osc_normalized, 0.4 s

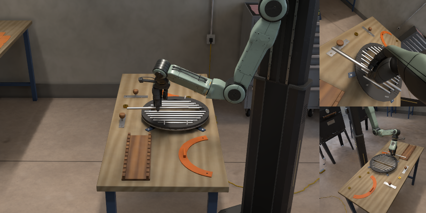R 207 -491 124, 9 6 -99, -80 -59 -11, 6, tips 20 43 148, 31 68 150, 9 69 150, -13 51 67. Base. Camera 1795 726 1140, -71 -54 -45, -60 80 0

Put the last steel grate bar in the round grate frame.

[-0.589, -0.055, -0.020, -0.053, 0.071, 0.002, 1.00, 0.000, 0.000, 0.000, 0.000, 0.000, 0.000, 0.000, 0.000, 0.000, 0.000, 0.000, 0.000, 0.000, 0.000, 0.000]
